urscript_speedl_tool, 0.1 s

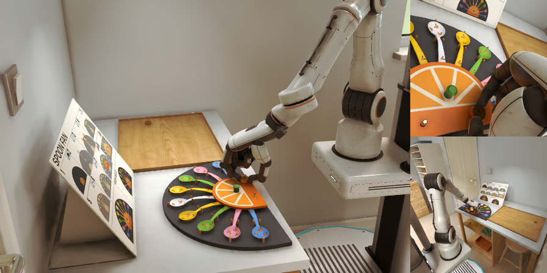R 102 597 1060, 0 100 -1, -92 0 40, 8, tips 24 44 155, 25 85 157, 9 62 93, -14 58 83, -30 58 76. Base. Camera 627, -1 39 92, 100 2 0

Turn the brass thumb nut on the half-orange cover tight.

speedl(in_tool([-0.001, -0.003, -0.005, -0.05, 0.00, 1.92]), a=5)
rq_move(255)
set_thumb([0.000, 0.000, 0.000])
set_index([0.000, 0.000, 0.000])
set_middle([0.000, 0.000, 0.000])
set_ring([0.000, 0.000, 0.000])
set_little([0.000, 0.000, 0.000])
set_base([0.000, 0.000, 0.00])
